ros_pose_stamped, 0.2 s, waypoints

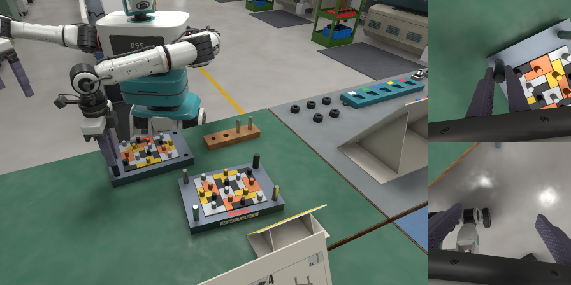R 360 -371 218, 0 0 -100, -26 -97 1, 128. L 531 23 97, 0 0 -100, -97 -22 0, 19. Base. Camera 1080 416 638, -77 -12 -63, -14 99 -2
right_pose: {position: {x: 0.3604, y: -0.3707, z: 0.2183}, orientation: {x: 0.992, y: -0.129, z: -0.002, w: 0.002}}
right_gripper: {position: 0.1280}
left_pose: {position: {x: 0.5309, y: 0.0227, z: 0.0974}, orientation: {x: 0.782, y: -0.623, z: 0.001, w: 0.001}}
left_gripper: {position: 0.0190}
base: {forward: 0.0000, left: 0.0000, turn_left: 0.000}

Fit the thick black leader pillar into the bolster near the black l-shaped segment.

right_pose: {position: {x: 0.3603, y: -0.3707, z: 0.2183}, orientation: {x: 0.992, y: -0.129, z: -0.002, w: 0.002}}
left_pose: {position: {x: 0.5314, y: 0.0233, z: 0.0879}, orientation: {x: 0.782, y: -0.623, z: 0.001, w: 0.001}}
left_gripper: {position: 0.0000}
